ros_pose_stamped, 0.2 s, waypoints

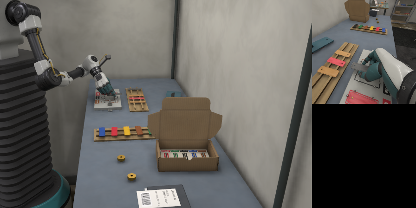R 267 -517 47, 33 -47 -82, -80 -60 2, 12, tips 15 28 124, 15 65 125, 7 44 67, -10 42 60, -21 40 54. Base. Camera -1078 -1493 652, 82 43 -37, 48 -88 3
pose: {position: {x: 0.2671, y: -0.5166, z: 0.0468}, orientation: {x: 0.855, y: -0.423, z: 0.263, w: 0.144}}
gripper: {position: 0.0119}
thumb: {thumb_x: 0.0154, thumb_y: 0.0278, thumb_z: 0.1241}
index: {index_x: 0.0150, index_y: 0.0655, index_z: 0.1250}
middle: {middle_x: 0.0067, middle_y: 0.0441, middle_z: 0.0669}
ring: {ring_x: -0.0101, ring_y: 0.0416, ring_z: 0.0599}
little: {little_x: -0.0212, little_y: 0.0404, little_z: 0.0539}
base: {forward: 0.0000, left: 0.0000, turn_left: 0.000}

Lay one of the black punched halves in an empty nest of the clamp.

pose: {position: {x: 0.2695, y: -0.4824, z: 0.0472}, orientation: {x: 0.851, y: -0.425, z: 0.270, w: 0.148}}
gripper: {position: 0.0000}
thumb: {thumb_x: 0.0156, thumb_y: 0.0309, thumb_z: 0.1239}
index: {index_x: 0.0156, index_y: 0.0618, index_z: 0.1241}
middle: {middle_x: 0.0067, middle_y: 0.0444, middle_z: 0.0667}
ring: {ring_x: -0.0102, ring_y: 0.0419, ring_z: 0.0591}
little: {little_x: -0.0208, little_y: 0.0404, little_z: 0.0536}
